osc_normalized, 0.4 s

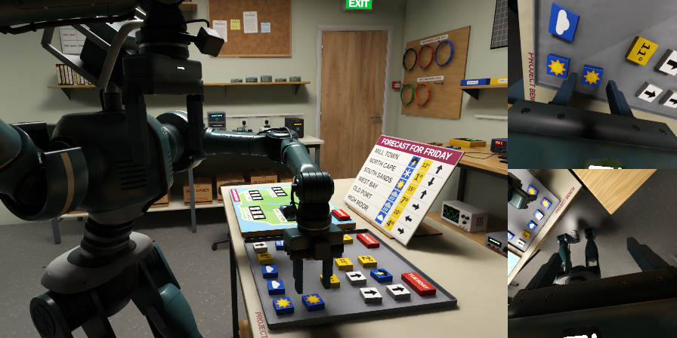R 358 -214 365, 0 0 -100, 0 -100 0, 110. L 510 15 52, 0 0 -100, 80 60 0, 50. Base. Camera 648 -583 433, -40 89 -22, 92 40 -2

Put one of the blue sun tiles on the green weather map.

[0.000, 0.000, 0.000, 0.000, 0.000, 0.000, -1.00, 0.003, -0.015, -0.030, 0.005, 0.007, 0.015, 0.09, 0.000, 0.000, 0.000]
